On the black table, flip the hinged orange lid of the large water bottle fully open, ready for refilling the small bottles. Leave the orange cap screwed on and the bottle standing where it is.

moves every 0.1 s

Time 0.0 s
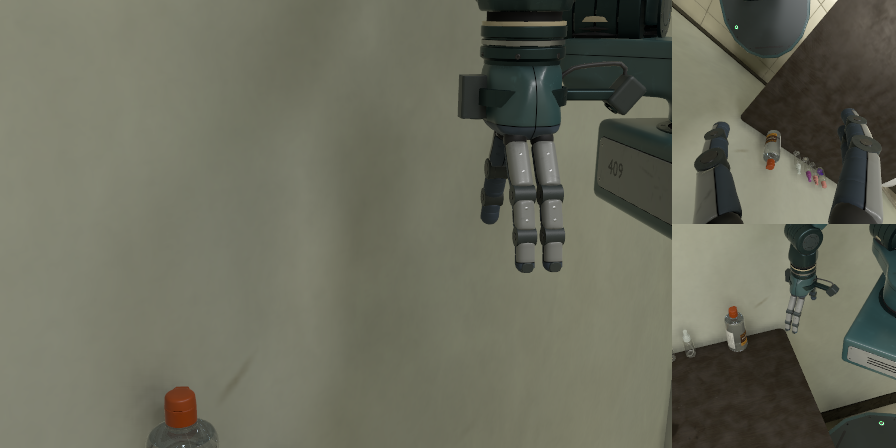C515 R534542398500600500507500400106t500437622i510562623m490562623e556446434

R500500501t500501500i500499500m500499500
R496501501t500509500i500491500m500491500
R489502502500501501500t500512500i500488500m500488500
R478505504499503503500t500511500i500489500m500489500
R467508506499503504500t500509499i500490499m500490499
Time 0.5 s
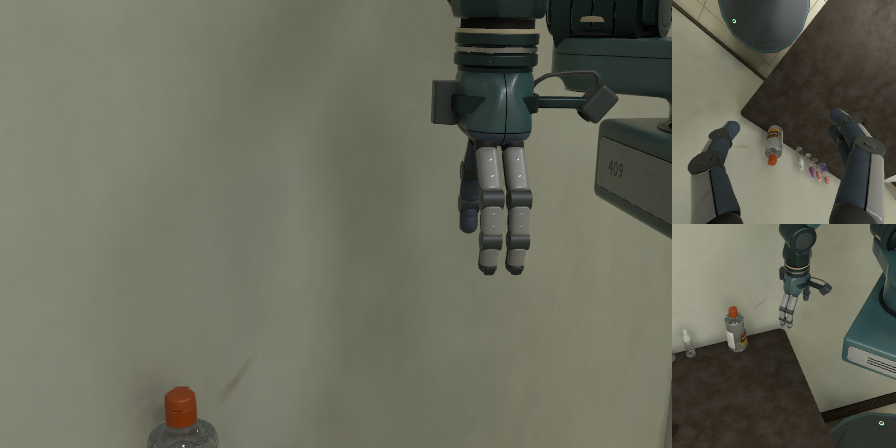C515 R527544399498600499505500400088t500448623i510550624m490550624e553447433

R461511507499503504500t500507499i500490499m500490499
R459513507499504504500t500506500i500489500m500489500
R459514507499504505500t500506500i500489500m500489500
R460515507499504505500t500506500i500495500m500495500
R460516507499504505500t500507500i500495500m500495500
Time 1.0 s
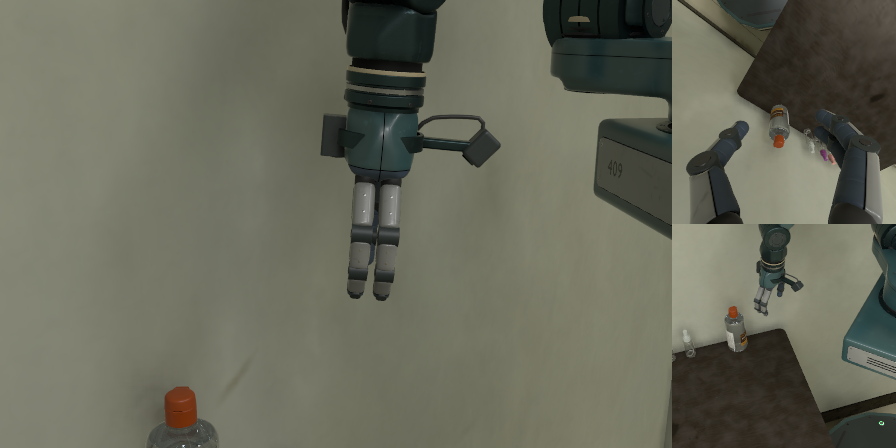C515 R504552403491600498498498400065t500458622i510537623m490537623e541453430

R460517506499504505500i500499500m500499500
R461518506499504505500t500506500i500491499m500491499
R462520506500504505500t500501500i500498500m500498500
R463522505499504505500t500502500
R464523505499504505500t500508499i500496500m500496500e477527498
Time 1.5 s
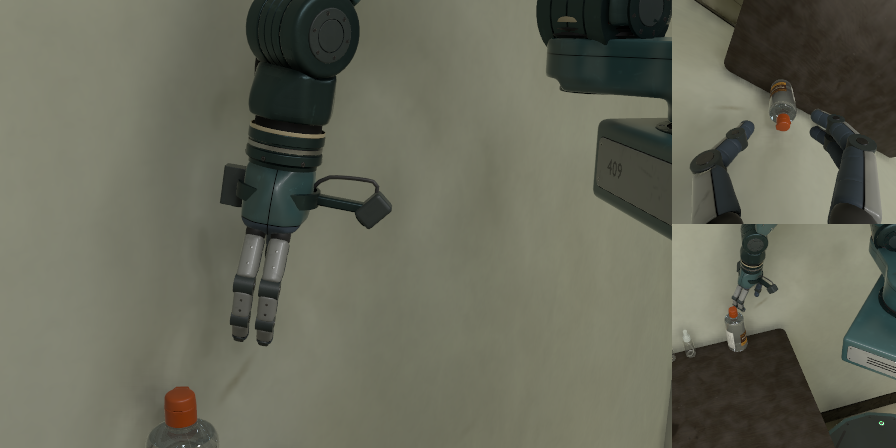C515 R483563406483598498490496401056t500463622i510533623m490533623e527463427

R468522505499504505500t500502500i500502500m500502500e479526498
R474520505499503504500
R480516503499502503500
R486512502500502503500
R493507501
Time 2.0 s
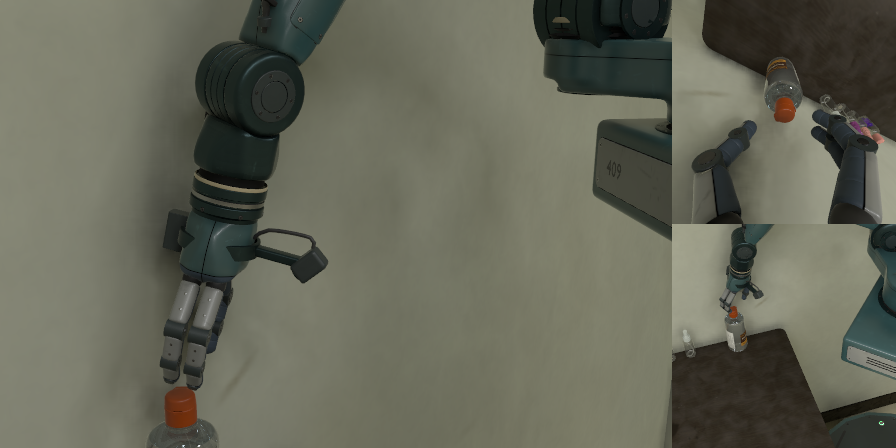C515 R471572408477597498486495401055t500465622i510534623m490534623e518473426

hold
hold
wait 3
R501498501
hold
hold
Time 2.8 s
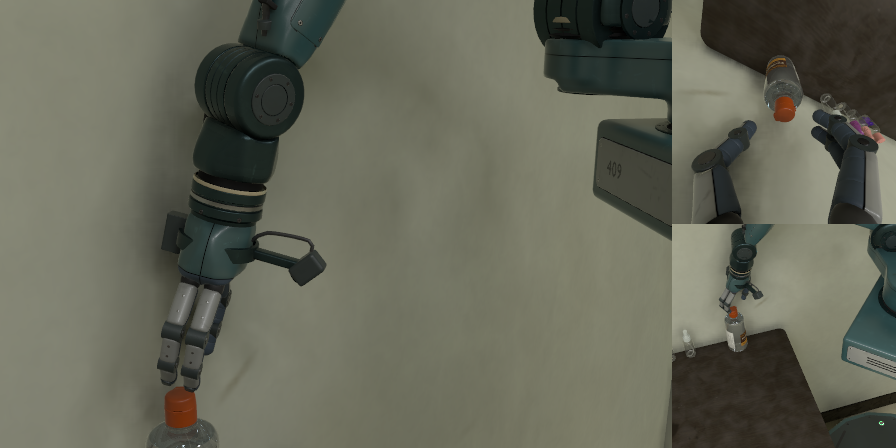C515 R471572408477597498486495401055t500465622i510535623m490535623e518474426

R501500500t500501500i500499500m500499500
R498505500500498499500t500505500i500495500m500495500
R495510501500496498500
R494515502500495498500t500505500i500495500m500495500
R494515502499495499500t500505500i500495500m500495500
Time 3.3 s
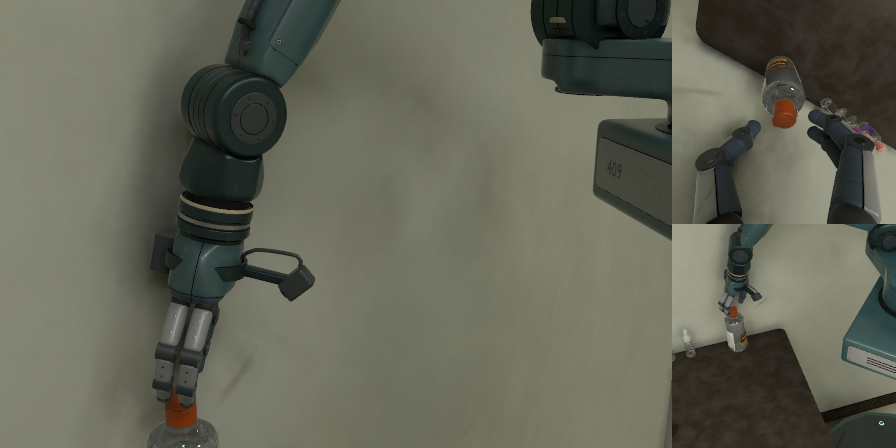C515 R468577408480598497491495401046t500470622i510530623m490530623e515477426

R496511501499497499500t500504499i500497500m500497500
R499506501500498499500t500513497i500490499m500490499
R500503501t500504500i500497500m500497500
Rt500510498i500492499m500492499
Rt500495501i500503500m500503500
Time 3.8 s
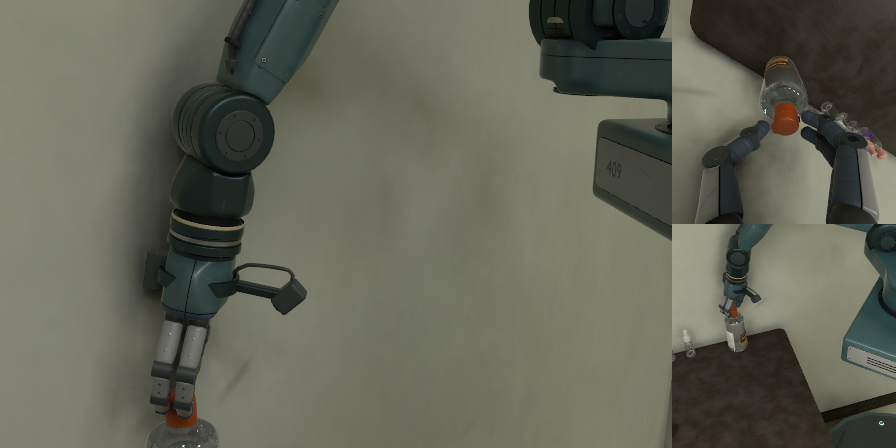C515 R467580408481598496494495400028t500480621i510522623m490522623e513481425

hold
Ri500504501m500504501
Rt500503501i500496501m500496501
Rt500504500i500496500m500496500
R501500500i500495500m500495500
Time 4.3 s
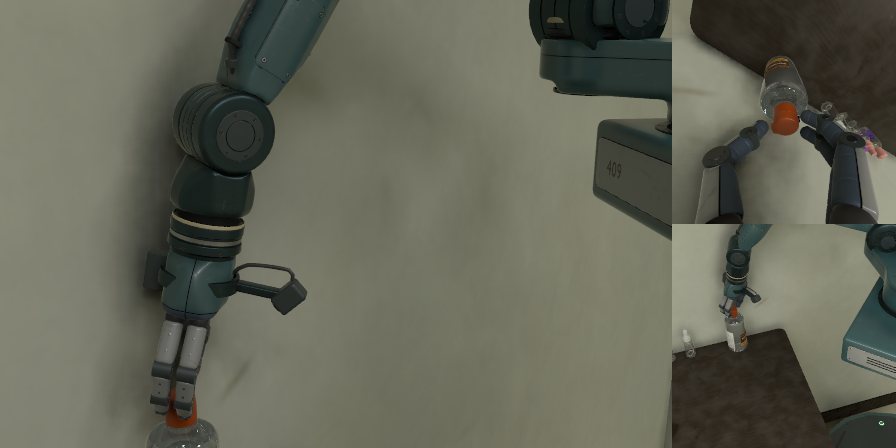C515 R467580408481598496494495400030t500478622i510522623m490522623e513481425

Rt500505500i500495500m500495500
R501500501i500495500m500495500
Rt500504500i500495500m500495500
R501500501501500500500t500505500i500495500m500495500
Rt500503499i500497499m500498499
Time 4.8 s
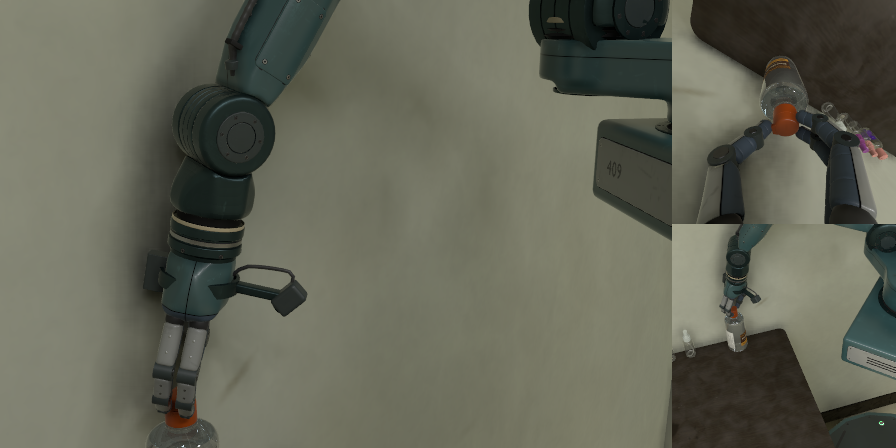C515 R467580408481598497494496400022t500481622i510518624m490518624e512481425

Rt500515494i500488496m500488496
Rt500527486i500479491m500479491
R501500500502500500500t500532481i500474488m500475488
R501501500504500501500t500530482m500475488
R501501499507500501500t500530482i500474488m500475488
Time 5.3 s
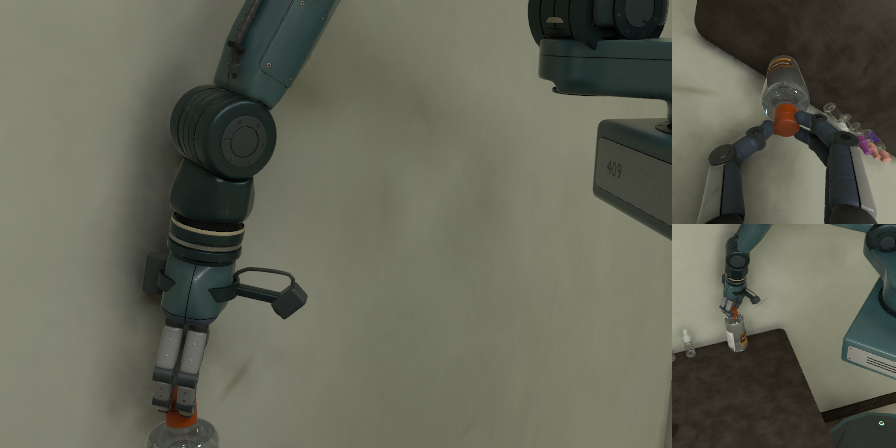C515 R467581408480598501494500400018t500484621i510517623m490516622e512481424

R502501498511500501500
R501502498515500501500
R501502499516501501500
R501503499516501501500
R501503500517500500500t500532481i500475489m500477490
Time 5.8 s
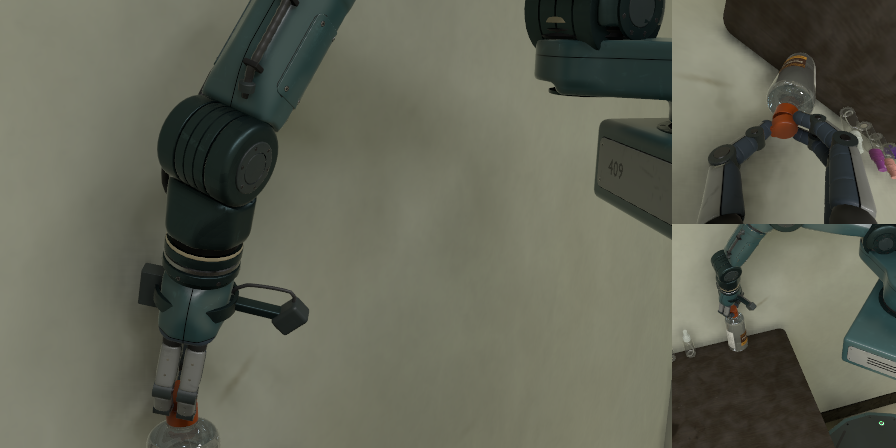C515 R467580407479595525493524403017t500483622i510515622m490514622e513484415

R500504500515500500500
R501504500509500501500
hold
hold
R501503501507500500500
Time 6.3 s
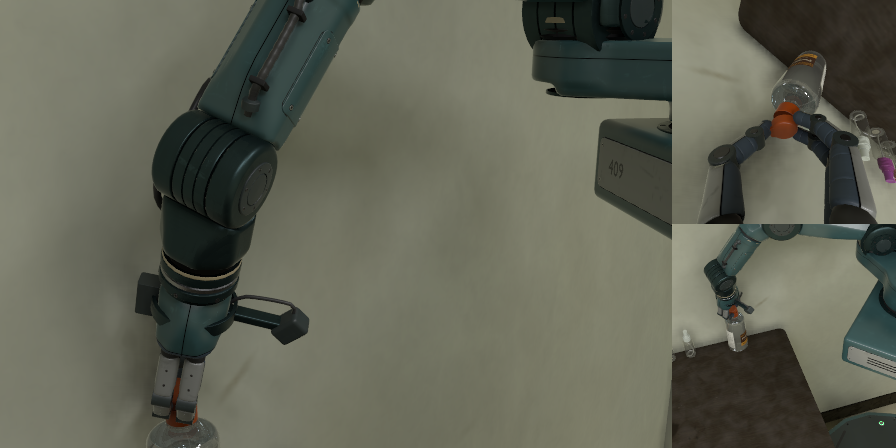C515 R467580407478591536493535407017t500483622i510516622m490514622e512487410

R501502499513500500500
R501501498515500500500
R501500499514500500500
R501501500509500501500
R501501501504500501500
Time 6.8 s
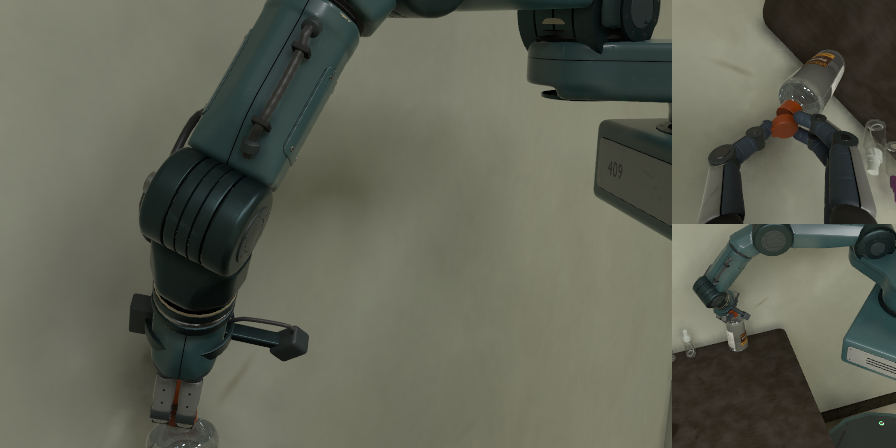C515 R467579406478581554493554416018t500483621i510516623m490515622e512492401

hold
hold
Rt500524488i500480492m500482493
R501501502t500509497i500493498m500493498
Rt500499500i500501500m500501500
